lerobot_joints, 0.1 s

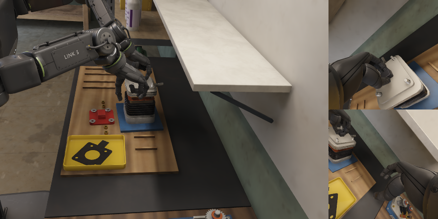R joints 130 73 -121 121 81 -61 38, 491 -283 283, 0 0 -100, 98 20 0, 47, tips 13 10 104, 20 68 106, 6 69 105, -8 34 55, -18 33 50. L joints 105 16 -113 96 61 -66 95, 575 -5 193, 5 -2 -100, -100 -5 -5, 14, tips 12 -24 104, 20 -50 106, 6 -51 105, -9 -36 47, -18 -35 43. Torso joints 779. Base. Camera 370 -1063 751, 24 81 -54, 97 -22 10
{"right_j1.pos": 129.6, "right_j2.pos": 73.2, "right_j3.pos": -120.5, "right_j4.pos": 120.6, "right_j5.pos": 80.9, "right_j6.pos": -60.8, "right_j7.pos": 38.5, "right_grip.pos": 58, "right_thumb_x.pos": 12.6, "right_thumb_y.pos": 9.5, "right_thumb_z.pos": 104.5, "right_index_x.pos": 20.4, "right_index_y.pos": 68.3, "right_index_z.pos": 105.6, "right_middle_x.pos": 5.6, "right_middle_y.pos": 69.0, "right_middle_z.pos": 105.5, "right_ring_x.pos": -8.2, "right_ring_y.pos": 33.9, "right_ring_z.pos": 55.5, "right_little_x.pos": -18.3, "right_little_y.pos": 32.7, "right_little_z.pos": 49.9, "left_j1.pos": 105.4, "left_j2.pos": 15.6, "left_j3.pos": -113.1, "left_j4.pos": 95.9, "left_j5.pos": 60.7, "left_j6.pos": -66.1, "left_j7.pos": 94.8, "left_grip.pos": 18, "left_thumb_x.pos": 12.2, "left_thumb_y.pos": -23.7, "left_thumb_z.pos": 104.0, "left_index_x.pos": 20.1, "left_index_y.pos": -50.1, "left_index_z.pos": 105.7, "left_middle_x.pos": 5.8, "left_middle_y.pos": -50.8, "left_middle_z.pos": 105.3, "left_ring_x.pos": -8.7, "left_ring_y.pos": -36.0, "left_ring_z.pos": 47.3, "left_little_x.pos": -18.2, "left_little_y.pos": -34.8, "left_little_z.pos": 43.1, "t1.pos": 778.6, "forward.pos": 0.0, "left.pos": 0.0, "turn_left.pos": 0.0}

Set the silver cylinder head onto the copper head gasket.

{"right_j1.pos": 129.7, "right_j2.pos": 73.3, "right_j3.pos": -120.5, "right_j4.pos": 120.7, "right_j5.pos": 80.9, "right_j6.pos": -60.9, "right_j7.pos": 38.5, "right_grip.pos": 58, "right_thumb_x.pos": 12.8, "right_thumb_y.pos": 8.8, "right_thumb_z.pos": 104.4, "right_index_x.pos": 20.4, "right_index_y.pos": 68.8, "right_index_z.pos": 105.5, "right_middle_x.pos": 5.6, "right_middle_y.pos": 69.1, "right_middle_z.pos": 105.4, "right_ring_x.pos": -8.2, "right_ring_y.pos": 34.0, "right_ring_z.pos": 55.6, "right_little_x.pos": -18.0, "right_little_y.pos": 32.8, "right_little_z.pos": 49.2, "left_j1.pos": 104.8, "left_j2.pos": 15.5, "left_j3.pos": -113.4, "left_j4.pos": 95.9, "left_j5.pos": 59.8, "left_j6.pos": -66.0, "left_j7.pos": 95.5, "left_grip.pos": 1, "left_thumb_x.pos": 16.9, "left_thumb_y.pos": -52.5, "left_thumb_z.pos": 91.1, "left_index_x.pos": 17.5, "left_index_y.pos": -36.1, "left_index_z.pos": 99.8, "left_middle_x.pos": 4.4, "left_middle_y.pos": -36.8, "left_middle_z.pos": 97.5, "left_ring_x.pos": -8.8, "left_ring_y.pos": -36.2, "left_ring_z.pos": 47.2, "left_little_x.pos": -17.9, "left_little_y.pos": -34.8, "left_little_z.pos": 43.0, "t1.pos": 778.6, "forward.pos": 0.0, "left.pos": -0.1, "turn_left.pos": 0.0}
